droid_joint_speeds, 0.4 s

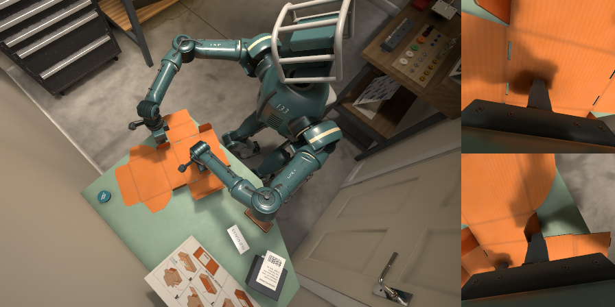R joints 92 27 -94 74 99 -80 47, 554 -109 57, 1 17 -99, -1 -99 -17, 0. L joints 101 22 -111 99 98 -68 71, 444 45 15, 2 -8 -100, -3 -100 8, 0. Torso joints 287. Base. Camera 517 336 981, -22 -27 -94, -90 43 8

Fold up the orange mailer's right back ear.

[-0.01, -0.41, -0.20, -0.25, -0.14, -0.08, 0.16, 1.00, 0.01, 0.00, 0.01, 0.00, 0.01, -0.01, 0.00, 1.00, -0.006, 0.000, 0.000, 0.000]
